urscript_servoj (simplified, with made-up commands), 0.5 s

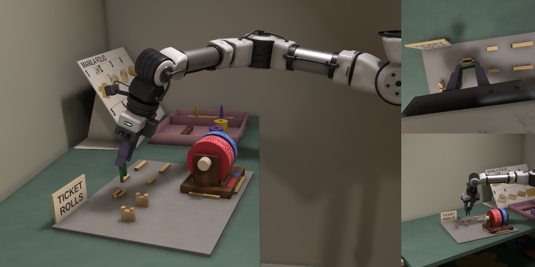R joints 15 98 -91 88 -102 79 67, 817 291 100, 37 6 -93, 14 -99 0, 29. Torso joints 576. Camera 332 1039 429, 35 -89 -30, -93 -36 -2
servoj([0.2562, 1.7163, -1.5942, 1.5304, -1.7776, 1.3874, 1.1632])
rq_move(188)
set_torso([0.576])

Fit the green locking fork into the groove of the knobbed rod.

servoj([0.4817, 1.7407, -1.4718, 1.7542, -1.6493, 1.3527, 0.7761])
rq_move(192)
